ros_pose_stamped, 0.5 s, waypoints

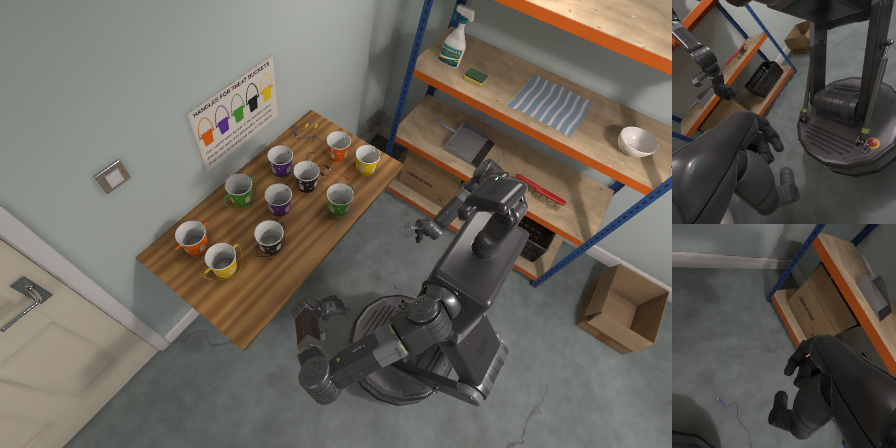R 223 -341 611, -6 11 -99, 53 -84 -13, 11, tips 17 28 106, 18 66 107, 6 43 74, -10 41 66, -22 39 59. L 281 232 710, -4 -7 -100, 50 86 -8, 12, tips 17 -28 106, 17 -66 108, 7 -43 74, -10 -40 66, -21 -39 60. Base. Camera 84 652 2143, 26 -45 -85, -80 -60 7
right_pose: {position: {x: 0.2231, y: -0.3405, z: 0.6110}, orientation: {x: -0.959, y: -0.277, z: 0.016, w: 0.061}}
right_gripper: {position: 0.0113}
right_thumb: {thumb_x: 0.0173, thumb_y: 0.0283, thumb_z: 0.1064}
right_index: {index_x: 0.0178, index_y: 0.0660, index_z: 0.1074}
right_middle: {middle_x: 0.0063, middle_y: 0.0432, middle_z: 0.0742}
right_ring: {ring_x: -0.0103, ring_y: 0.0406, ring_z: 0.0662}
right_little: {little_x: -0.0218, little_y: 0.0387, little_z: 0.0592}
left_pose: {position: {x: 0.2807, y: 0.2324, z: 0.7105}, orientation: {x: -0.260, y: -0.965, z: 0.041, w: 0.009}}
left_gripper: {position: 0.0115}
left_thumb: {thumb_x: 0.0172, thumb_y: -0.0282, thumb_z: 0.1062}
left_index: {index_x: 0.0173, index_y: -0.0660, index_z: 0.1081}
left_middle: {middle_x: 0.0065, middle_y: -0.0434, middle_z: 0.0741}
left_ring: {ring_x: -0.0097, ring_y: -0.0397, ring_z: 0.0659}
left_little: {little_x: -0.0215, little_y: -0.0386, little_z: 0.0598}
base: {forward: 0.0000, left: 0.0000, turn_left: 0.000}

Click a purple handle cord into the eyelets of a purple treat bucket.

right_pose: {position: {x: 0.2196, y: -0.3415, z: 0.4777}, orientation: {x: -0.959, y: -0.276, z: 0.021, w: 0.061}}
right_thumb: {thumb_x: 0.0171, thumb_y: 0.0281, thumb_z: 0.1064}
right_index: {index_x: 0.0179, index_y: 0.0667, index_z: 0.1075}
right_middle: {middle_x: 0.0063, middle_y: 0.0430, middle_z: 0.0741}
right_ring: {ring_x: -0.0104, ring_y: 0.0407, ring_z: 0.0654}
right_little: {little_x: -0.0212, little_y: 0.0389, little_z: 0.0589}
left_pose: {position: {x: 0.2784, y: 0.2316, z: 0.5768}, orientation: {x: -0.260, y: -0.965, z: 0.041, w: 0.016}}
left_index: {index_x: 0.0174, index_y: -0.0665, index_z: 0.1080}
left_middle: {middle_x: 0.0065, middle_y: -0.0438, middle_z: 0.0739}
left_ring: {ring_x: -0.0097, ring_y: -0.0399, ring_z: 0.0658}
left_little: {little_x: -0.0213, little_y: -0.0386, little_z: 0.0598}
base: {forward: 0.0000, left: -0.0001, turn_left: 0.000}
